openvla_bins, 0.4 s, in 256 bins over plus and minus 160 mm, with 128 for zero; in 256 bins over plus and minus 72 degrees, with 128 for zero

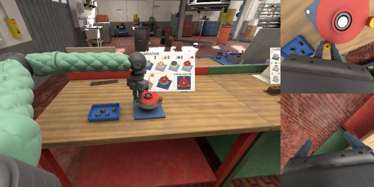R 788 158 268, 0 85 53, -86 -27 43, 110. L -14 30 689, 0 85 53, 78 33 -53, 23. Head 31 32. Camera 503, 0 -84 -54

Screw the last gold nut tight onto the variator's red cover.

128 128 128 128 128 128 255 128 128 128 128 199 172 1 128 128
